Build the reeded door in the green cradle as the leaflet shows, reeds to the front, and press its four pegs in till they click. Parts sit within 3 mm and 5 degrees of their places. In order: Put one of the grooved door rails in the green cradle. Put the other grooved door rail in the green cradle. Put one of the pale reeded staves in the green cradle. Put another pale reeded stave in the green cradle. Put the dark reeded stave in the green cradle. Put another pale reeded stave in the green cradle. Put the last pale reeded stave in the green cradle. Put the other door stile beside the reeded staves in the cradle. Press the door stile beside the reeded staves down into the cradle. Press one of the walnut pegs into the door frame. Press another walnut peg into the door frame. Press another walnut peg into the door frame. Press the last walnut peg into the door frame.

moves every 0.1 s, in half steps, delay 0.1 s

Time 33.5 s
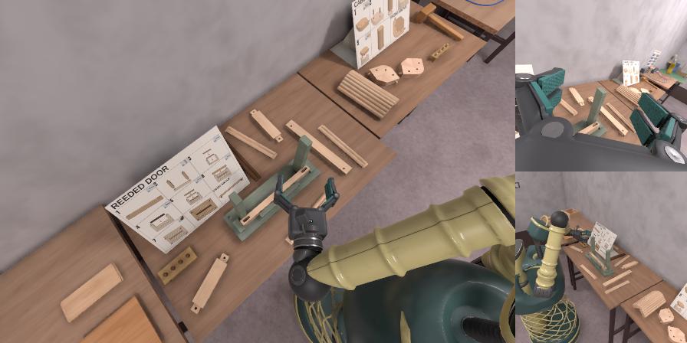C567 R526644305504517598600502495112e617564280

hold
R500498500
R500492500e500492500
R500484500e500484500
R500478500e500478500
R500472500e500472500
R500464500e498464500
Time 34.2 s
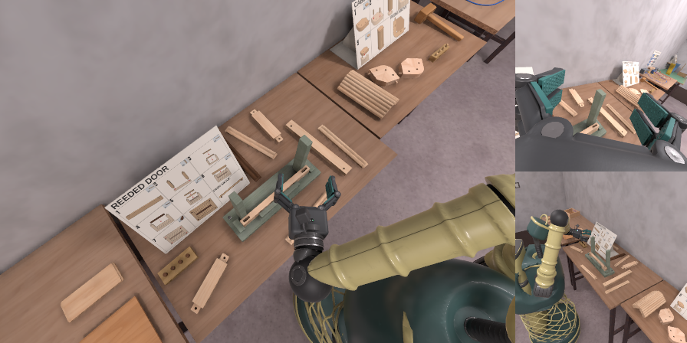C567 R526641305504517599600502495112e617561280

R500458498e500458500
R500454498e502458500
R500448500e506456499
R500450500e504456499
R500456500e500458500
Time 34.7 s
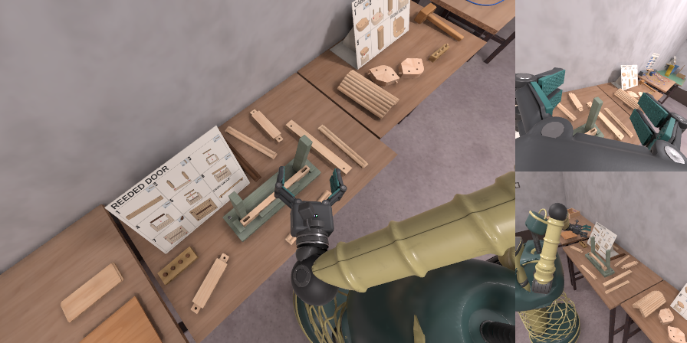C567 R526627305504517598600502495112e618547280

R500462500e498460500
R500462500e498460500
R500458500e500460500
R500460500e500460500
R500460500e500460500
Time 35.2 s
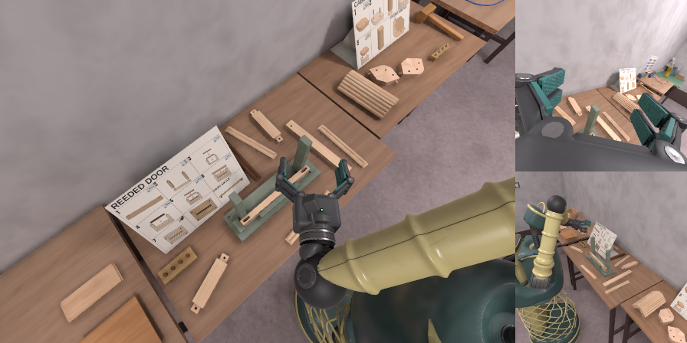C567 R526616305504517598600502495112e618536280

R500460500e500460500
R500460500e498460500
R500458500e500458500
R500460500e500458500
R500456500e500458500
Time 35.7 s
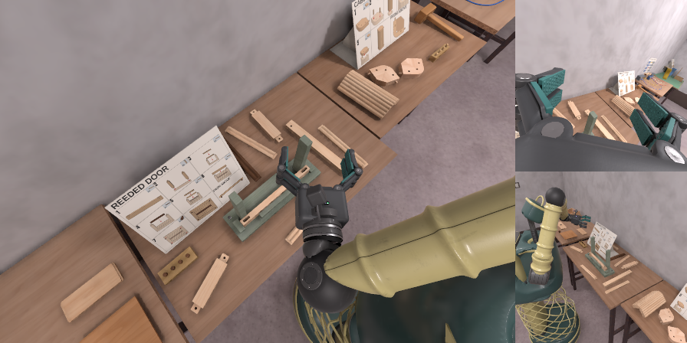C567 R526605305504517598600502495112e618525280

R500458498e500458500
R500460498e498458500
R500458500e498458500
R500454500e500458500
R500456500e500458500
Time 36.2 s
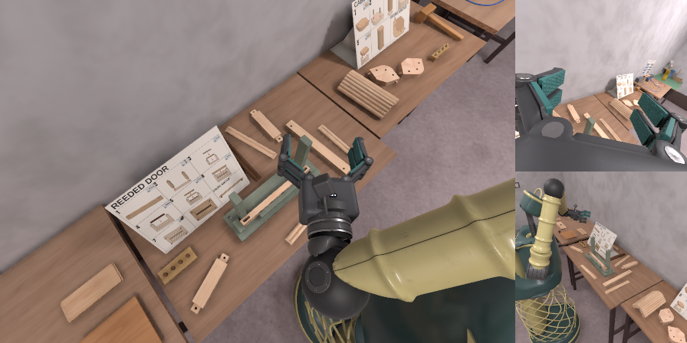C567 R526595305504517599600502495112e618516280

R500458500e500458500
R500460500e498458500
R500460500e498458500
R500460500e498458500
R500456500e502458500
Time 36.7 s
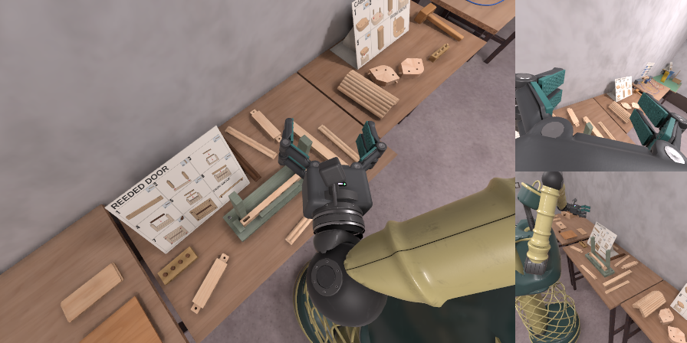C567 R526583305504517598600502495112e618504280

R500456500e502458500
R500458500e500458500
R500460500e498458500
R500458500e500458500
R500458500e500458500
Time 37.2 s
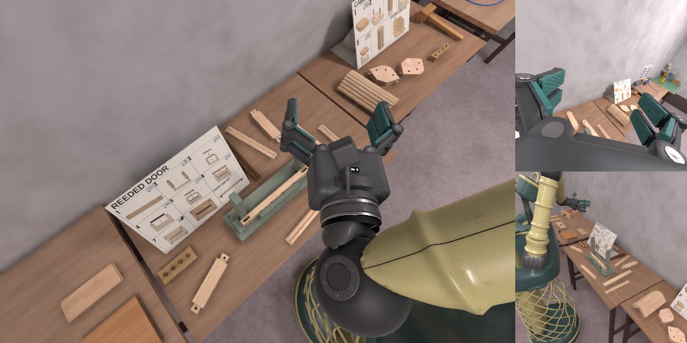C567 R526571305504517598600502495112e618490280

R500458498e500458500
R500458498e500458500
R500460500e498460500
R500466500e496460501
R500474500e492464501
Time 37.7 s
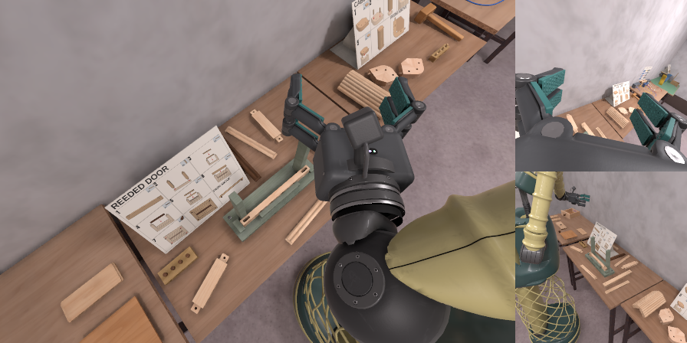C567 R527560305504517598600502495112e618481280

R498480500e494476499
R498486500e500488500
Re502496500
hold
hold
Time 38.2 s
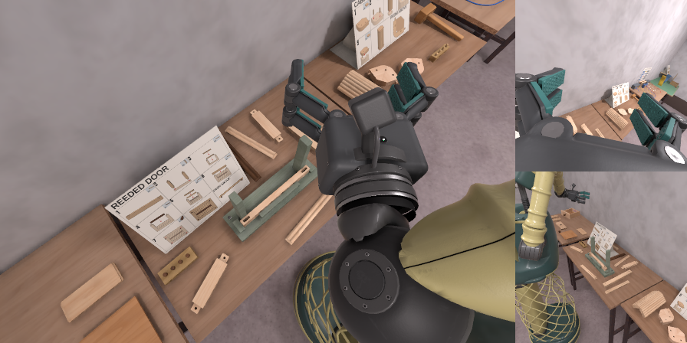C567 R526556305504517598600502495112e617476280

hold
hold
B497500506
B493500516
B488500527
R499498494 B483499538
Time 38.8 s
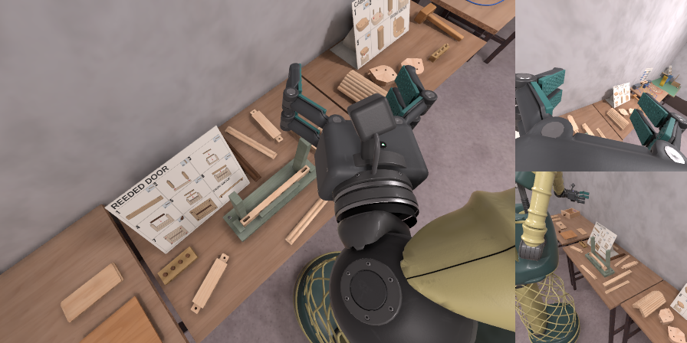C567 R524556301501517599600502499112e615476277

B479499549
R499498496 B475499557
B471498564
B468498571
B467498574
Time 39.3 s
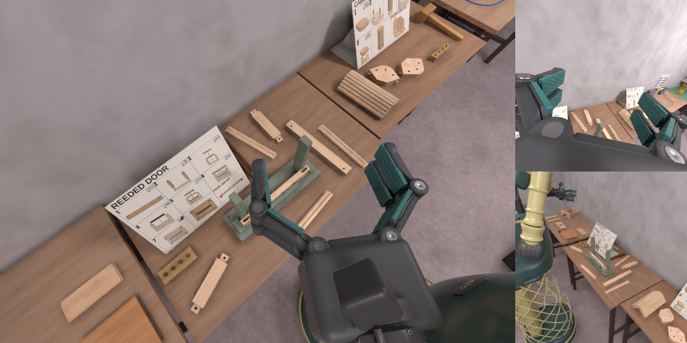C567 R514556272483517597599502517112e608476266

B466498576
R500500500 B465497577
B465497578
B466498573
B468498568
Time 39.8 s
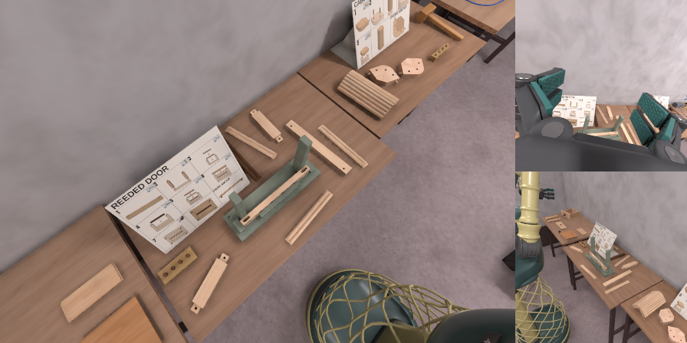C567 R510556218454517587588502547112e601476241

B471498565
R501500504 B475498557
B478499547
B482499537
B488499528
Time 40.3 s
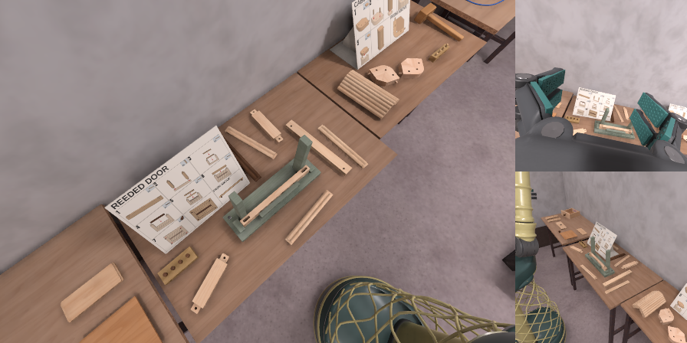C567 R517556183436517575576502565112e601476226

R499500504 B493499517
hold
hold
hold
R500498500
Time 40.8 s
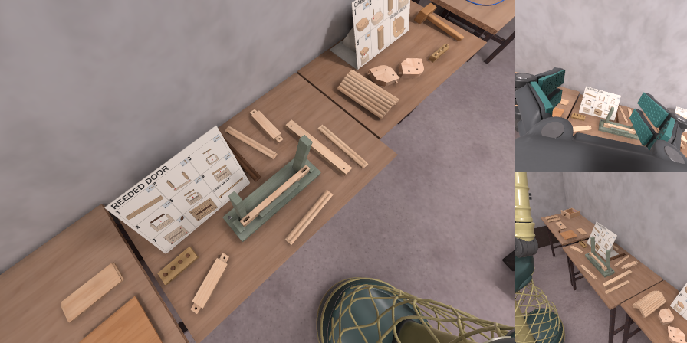C567 R519556177433517572573502568112e601476224

hold
R500500500
hold
hold
hold
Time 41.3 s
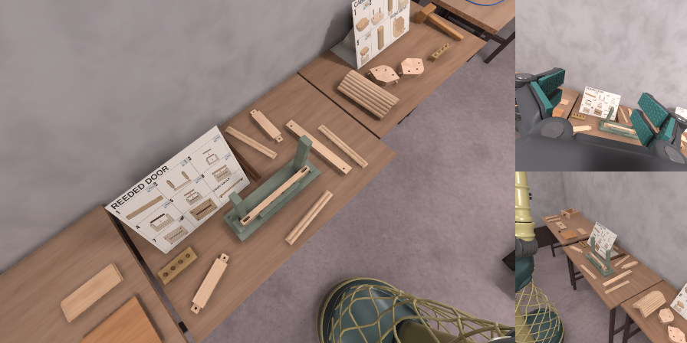C567 R519556177433517572573502568112e601476224

B500500500
hold
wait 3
R497510506497498493500
R492522515495494483500
R481538529491488470500
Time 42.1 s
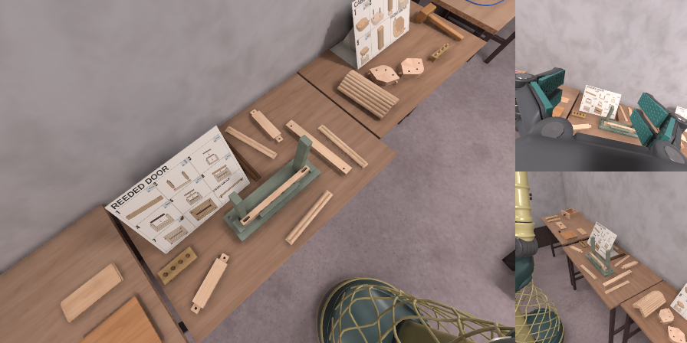C567 R519558178432522570572499569112e599476228

R475552541488482462460
R472562546487478455460
R472568548486474451460
R470572550486472451476
R469578552487470453500
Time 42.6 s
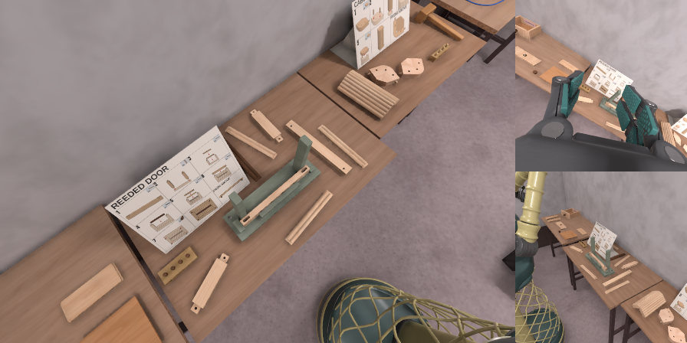C567 R511575190436557551551481584063e588486260

R469580554487468453500
R469584552487466455500
R467586552489466458500e463592620
R468588550490466460500
R466590547492464462500
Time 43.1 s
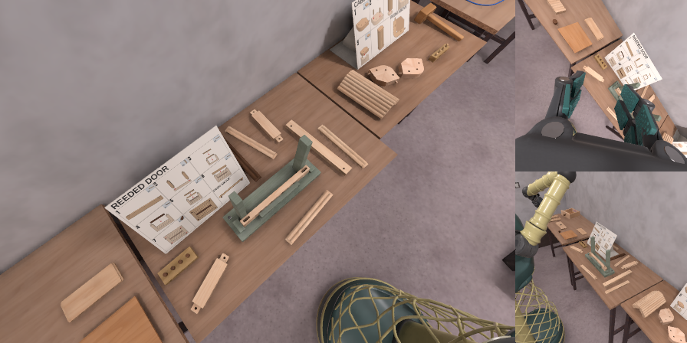C567 R503598204453584526513477596063e577508292

R466592545491464466500
R467592541493466470500
R469594540494466473500
R468594535496466475500e469590544
R465596531498468475500e466590533
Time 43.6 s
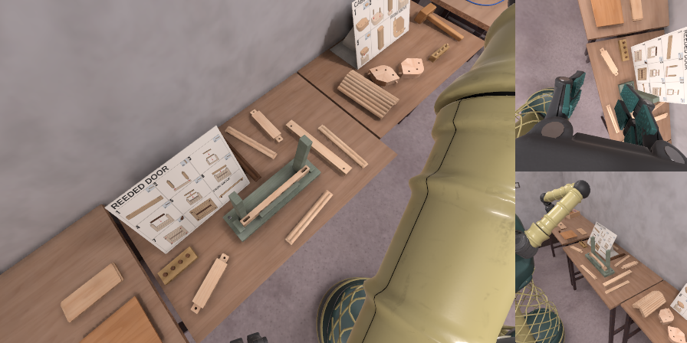C567 R494621215472595510479483596063e571528307

R465596531500468478500
R465596529499468480500
R463596527501470482500
R464598525504472485500
R462596524506474487500
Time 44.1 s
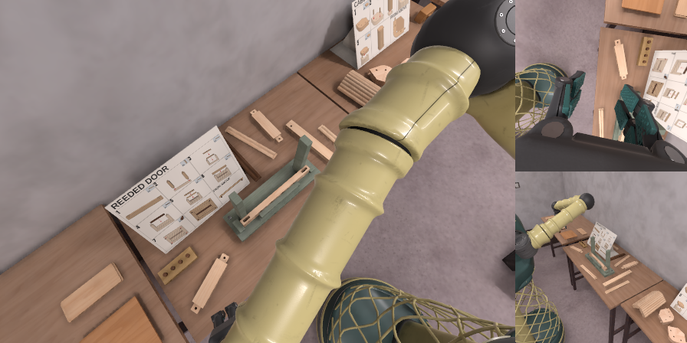C567 R484648223490599504449491585063e562550312

R462596524506474485500
R462594524508476485500
R462596524512476488500
R460594524514478488500
R460594524516478486500e455566452
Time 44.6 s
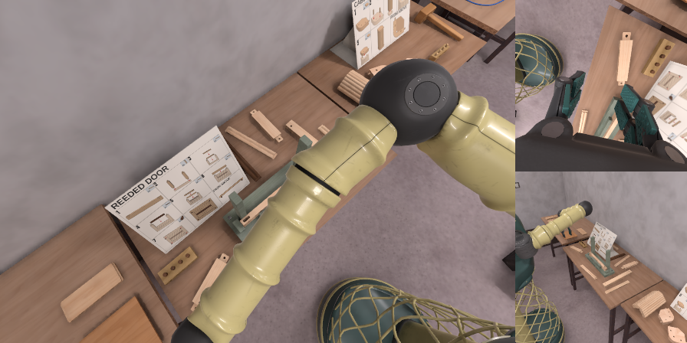C567 R473677231504599513428494569063e548571303

R460594524517480484500e454566444
R459594526519482485500e455564436
R460590524521484485500
R462584522523486485500
R464574521521488485500
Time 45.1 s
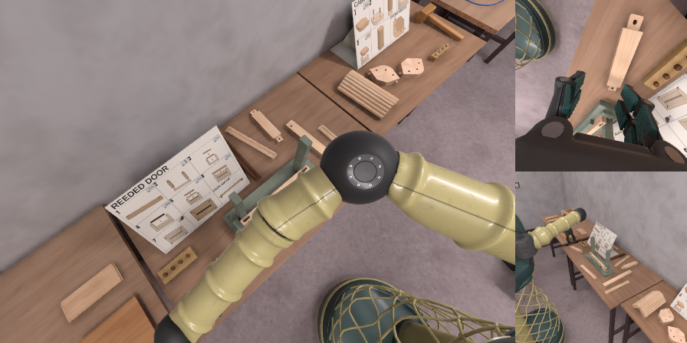C567 R462703238516594531416496555063e536590285

R469564517520490487500
R473556516518492489500
R478548513516494490500
R480538511513496492500
R482532509513496492500
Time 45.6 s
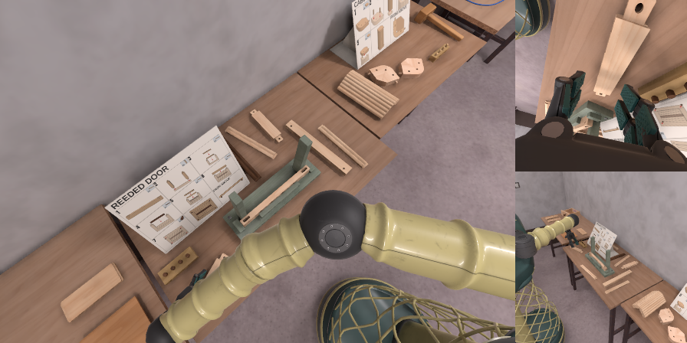C567 R456717241524587544413500549063e531603270

R487522506509498495500
R493516503507498497500
hold
hold
hold
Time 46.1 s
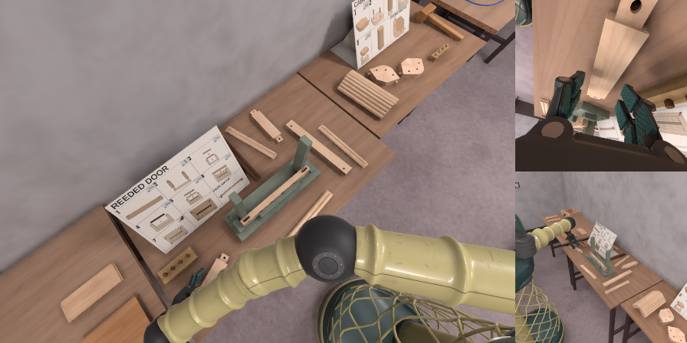C567 R453722243527583549412500547063e530611261

R500500500
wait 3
R500506498500502500500
R500516498
R500522498
R500522500
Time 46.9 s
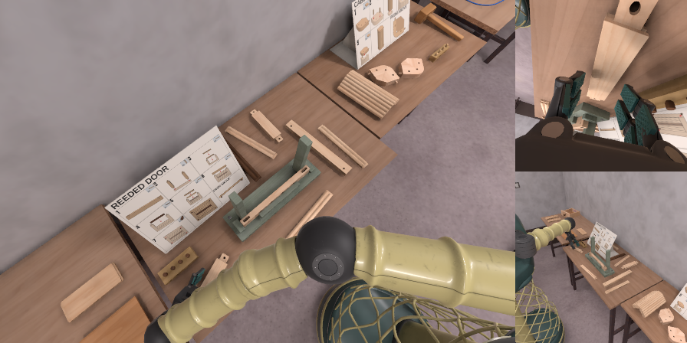C567 R454723243527583549412500548063e530612261

R500520500
R500516500
hold
hold
R500498500500500500460
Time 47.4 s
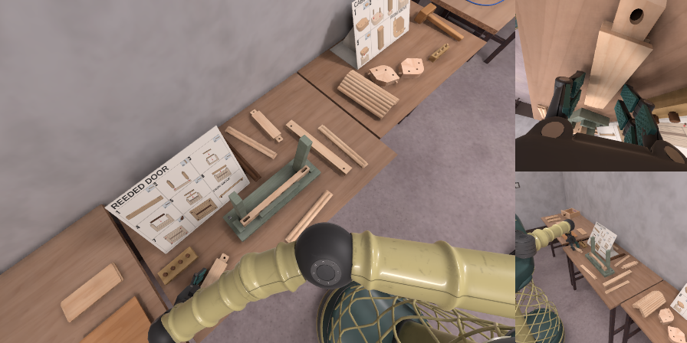C567 R453728243527583549412500548063e530616259

R500500500500500500460
R500500498500500500460
R500500498500500500460
R500500500500500500490
R500500500500500500490
R500500500500500500490
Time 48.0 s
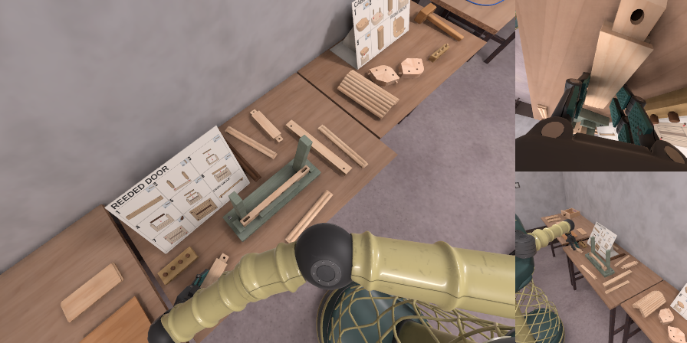C567 R453728242527583549412500548044e530616259

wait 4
R500492500
R502484500500502502500
R505474505499506508500
R511466510497510516500
R517458519496520528500
R525454524494528538500
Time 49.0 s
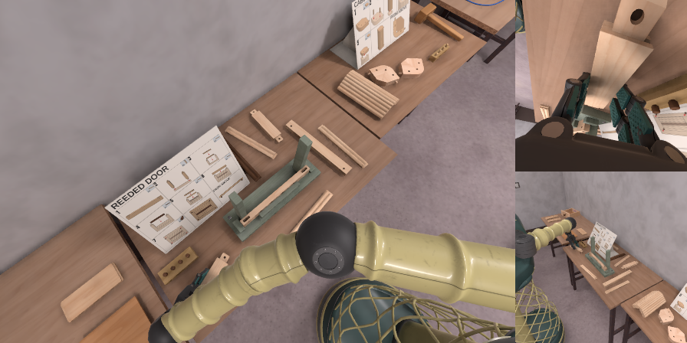C567 R454723244524584548414495552044e531609265

R532452529493534545500
R535452534492540547500
R539452537492544547500
R540452539492544549500
R544454539492544547500
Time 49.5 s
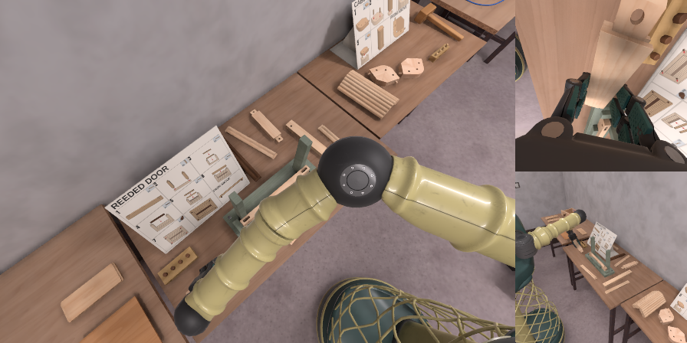C567 R463711252501592539444468577044e540588291

R548454542490546547500
R550456544490548547500
R550460544493548545500e559470572
R551464547495548546500e558486568
R553466551494548548500
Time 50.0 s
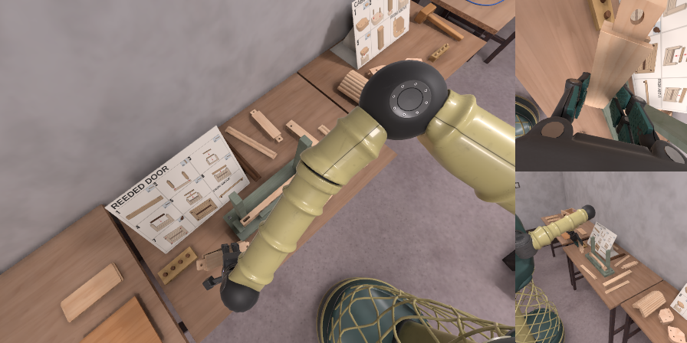C567 R476698264475589537499461592044e555574313

R554468553494546548500
R554474555496544548500
R548480556499542546500
R540486555499538544500
R524494550502532541500
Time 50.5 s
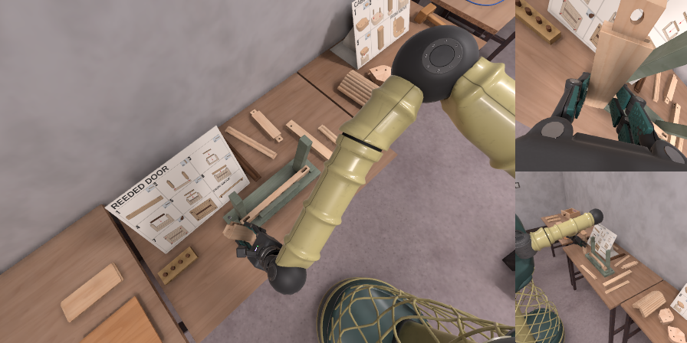C567 R491690280454574549555481581044e574577333

R509500544503526535500
R491504533503522529500
R480504523502518525500
R482504513501512516500
R487502506502506511500
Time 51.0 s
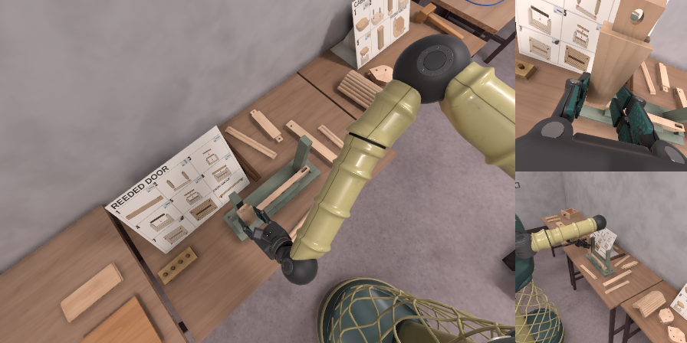C567 R491690289447560560574498568044e577584336

hold
R498500500
hold
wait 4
R498502502
R497504506
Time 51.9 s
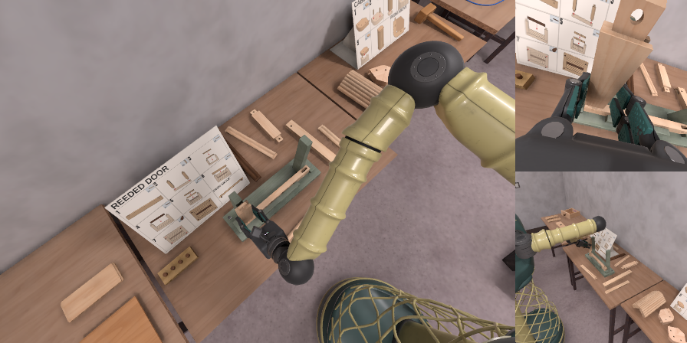C567 R489690290446557562575501566044e576586335

R497510506
R497514506
R498516502500498500500
R500518500
R500524498
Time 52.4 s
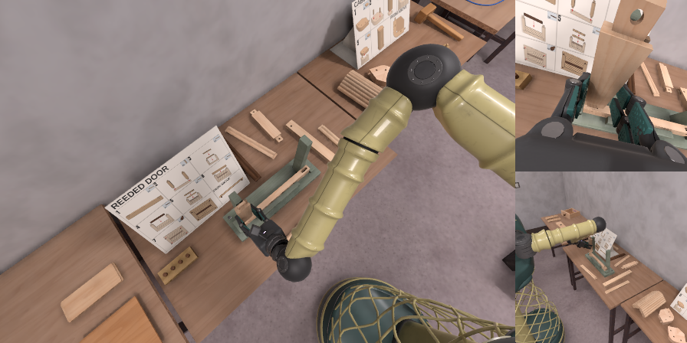C567 R488694292445557561575501566044e575588335

R500526498
R500520498
R500512500
hold
hold
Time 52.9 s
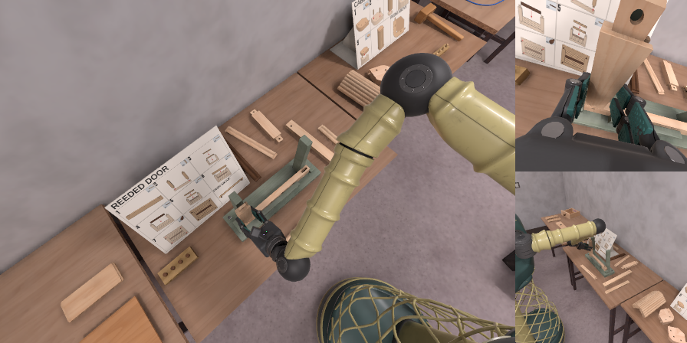C567 R488699292445557561575501566044e574591334

hold
R500502500500500498513
hold
hold
hold
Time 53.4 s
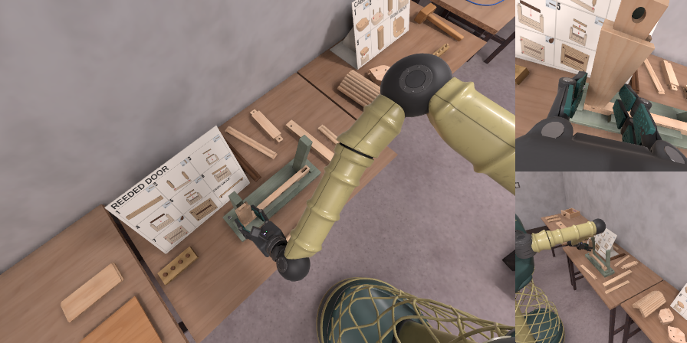C567 R488699292446557561575500566058e574591334

hold
hold
R505498493
R513496484
R529492470
R544484463
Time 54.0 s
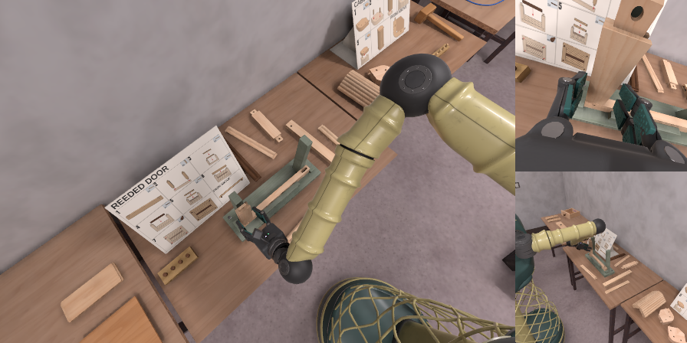C567 R490699289446557561575500566058e574591334

R562468469
R569452485500502500505
R567440511
R561434538
R545440562497506493500
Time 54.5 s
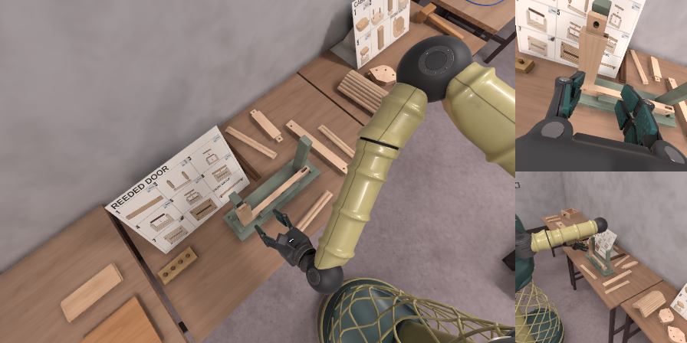C567 R507687286446557561575501566063e581586339

R528450579494512485500
R510464591490518476500
R496472599487522470500
R488482601485522469500
R481488604486518475500
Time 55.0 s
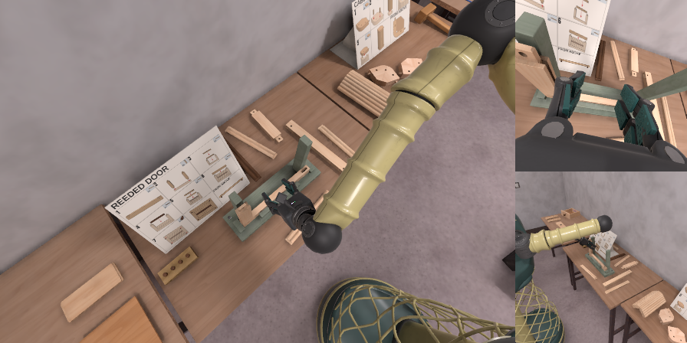C567 R511676310467571562583491555063e600573349

R477496604487512482500
R475500603488506488500
R476506601488498496500
R474510601491494505500
R474518601492488513500
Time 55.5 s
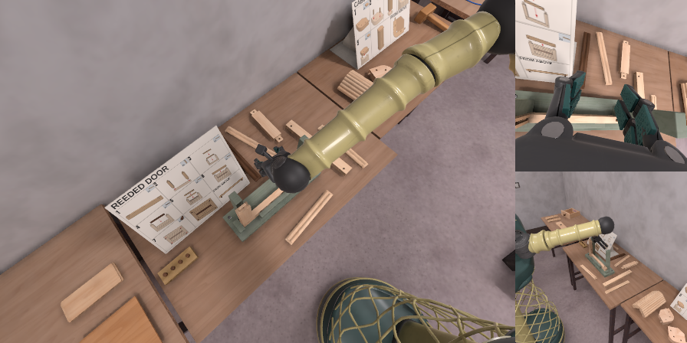C567 R504677341478582554584488552063e613572354

R474522601493484517500
R476528599495486517500
R478532598498488514500
R481538594498492510500
R485544593
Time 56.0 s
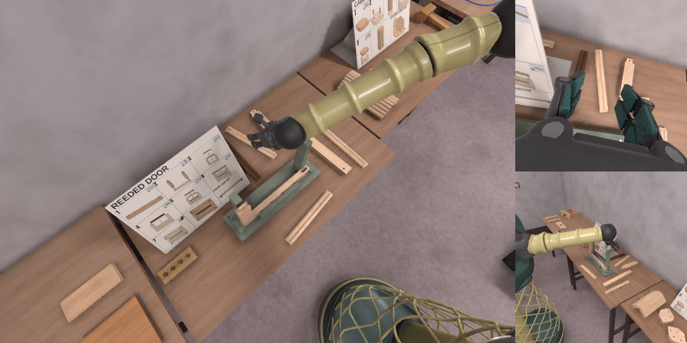C567 R497685369464581546579500561063e622579358

R489550591502498502500
R494558588
R501564583
R508568576
R514568567
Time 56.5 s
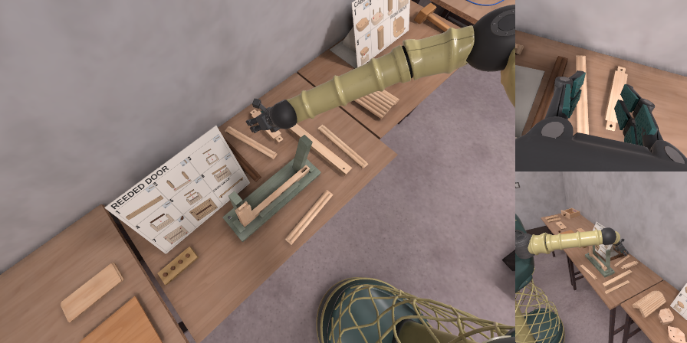C567 R496700391463580546579501562063e619586357

R517566555
R520560542
R520552529
R519544521
R518538517
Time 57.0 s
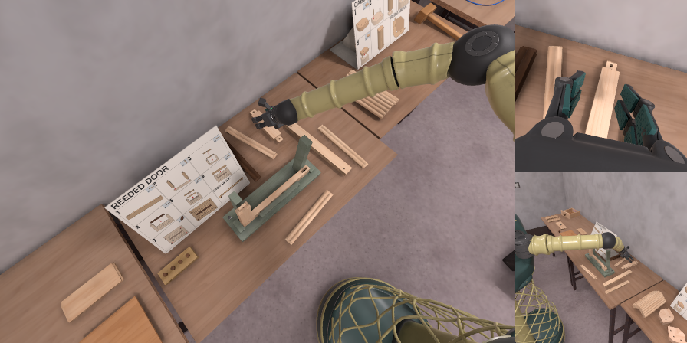C567 R501716404462580546578501562063e617595357

R515528510
R509516508
hold
hold
hold
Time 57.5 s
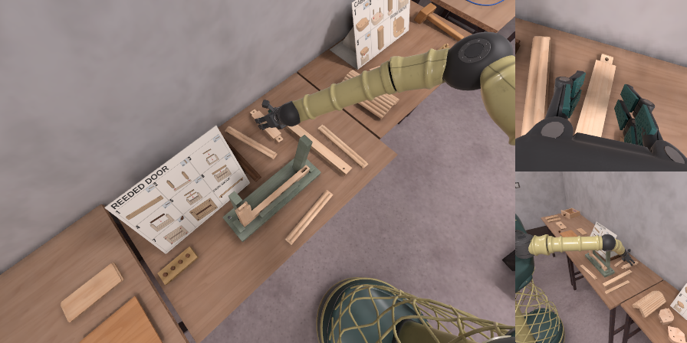C567 R503721407462580547578501562063e617599357

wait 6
R500498498
hold
hold
R498506498
R498514498
R500522498
R500522498
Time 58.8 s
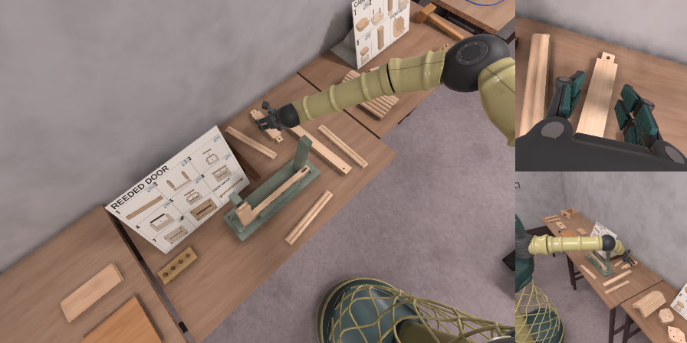C567 R503724406462580547578501562063e616601356

R500518498
R498512498
R500506498
R500502498
hold
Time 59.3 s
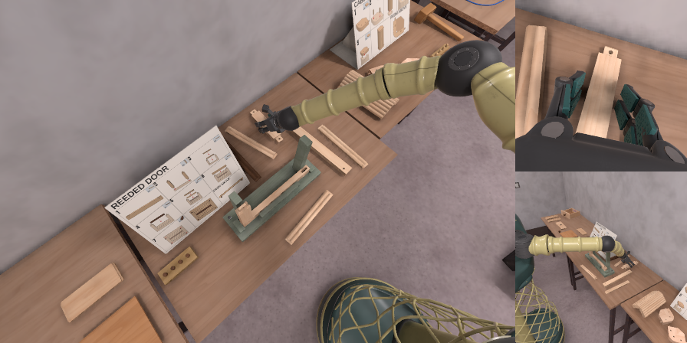C567 R503728406462580547578501562063e614603356

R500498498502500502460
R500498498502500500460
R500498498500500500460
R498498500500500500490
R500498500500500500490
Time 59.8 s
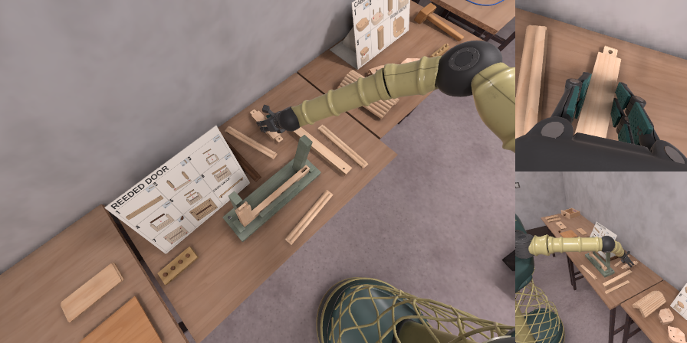C567 R503728406462580547578501562044e615603356

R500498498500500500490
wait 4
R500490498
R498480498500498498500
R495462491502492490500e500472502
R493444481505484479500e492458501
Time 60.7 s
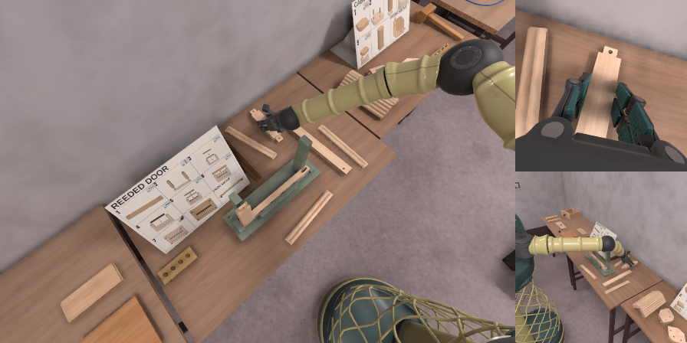C567 R503725406462580547578500563044e615600356

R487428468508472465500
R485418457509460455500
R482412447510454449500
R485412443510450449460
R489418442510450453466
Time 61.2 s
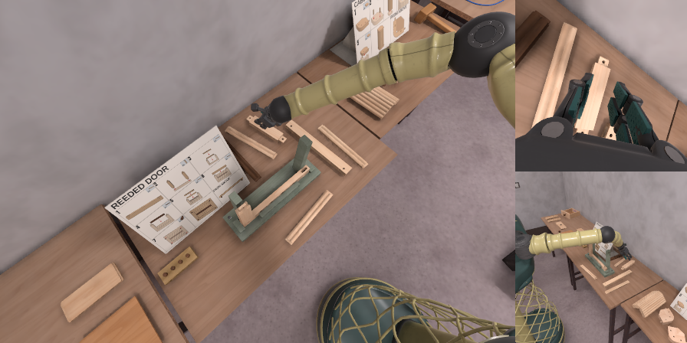C567 R500707397475586544552473581034e610585354

R496450463505468470500
R498484488
hold
R500502502500500500540
R503508505499504506540
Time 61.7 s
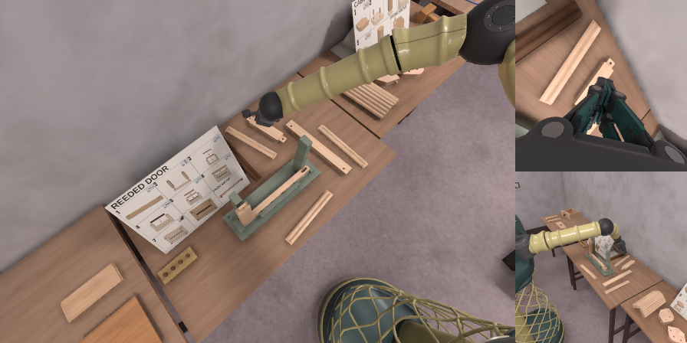C567 R499697390484589543525461589000e606576352

R507520509496508515540
R509544522491514529540
R513564532488522539524
R514572537485524542500
R513566534485522540500
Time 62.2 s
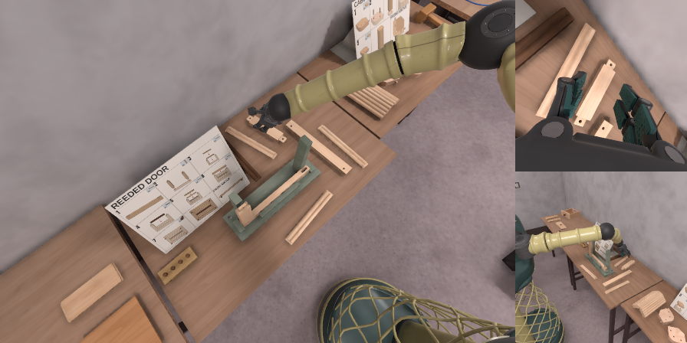C567 R500705394472587541541473587063e612583355

R512556528486518536500
R509546520487516530500
R508534515491512521500
R505522509494506513500
R501508504497502508500
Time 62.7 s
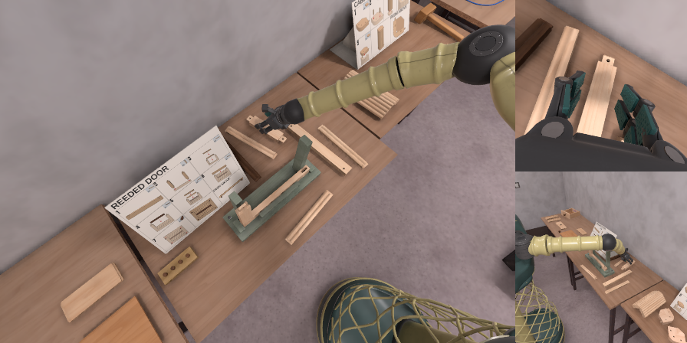C567 R503720401454581536559498580063e621597358

hold
R500498498
hold
hold
hold
hold
